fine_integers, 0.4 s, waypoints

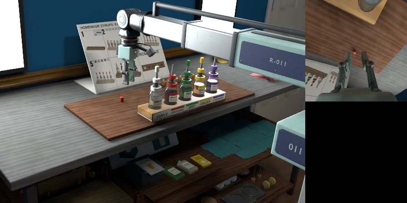R 107 -779 117, 0 1 -100, 92 40 0, 30. Base. Camera 900 277 588, -60 -69 -39, -77 64 5
10738,-77887,11691,-17168,-26257,-101,3017,0,0,0

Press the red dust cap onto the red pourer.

11156,-81235,6329,-17171,-26295,-40,3018,1,-4,0
